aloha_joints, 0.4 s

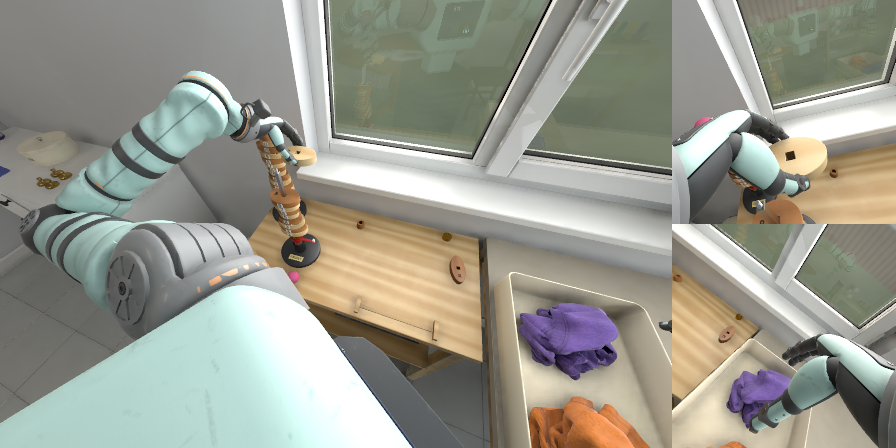R joints 50 72 -40 116 99 -70 45, 461 -198 303, -10 18 -98, 87 50 0, 77, tips 12 -5 105, 18 84 105, 4 84 105. L joints -47 61 70 138 101 -84 93, 273 469 390, 37 -36 -85, -69 -72 0, 49, tips 13 -10 104, 17 -70 105, 3 -72 105. Torso joints 314. Base. Head 51 49. Camera 70 61 678, 37 51 -78, 77 -63 -4
[-0.812, 1.062, 1.213, 2.407, 1.771, -1.466, 1.625, 0.61, 0.013, -0.010, 0.104, 0.017, -0.070, 0.105, 0.003, -0.072, 0.105, 0.871, 1.249, -0.693, 2.021, 1.733, -1.214, 0.791, 0.95, 0.012, -0.005, 0.105, 0.018, 0.084, 0.105, 0.004, 0.084, 0.105, 0.314, 0.000, 0.000, 0.000, 0.884, 0.852]

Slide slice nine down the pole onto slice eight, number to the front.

[-0.855, 0.939, 1.290, 2.403, 1.847, -1.487, 1.484, 0.42, 0.013, -0.031, 0.101, 0.017, -0.057, 0.104, 0.003, -0.064, 0.104, 0.871, 1.249, -0.693, 2.020, 1.733, -1.214, 0.791, 0.95, 0.012, -0.005, 0.105, 0.017, 0.085, 0.105, 0.004, 0.084, 0.105, 0.314, 0.000, 0.000, 0.000, 0.884, 0.852]
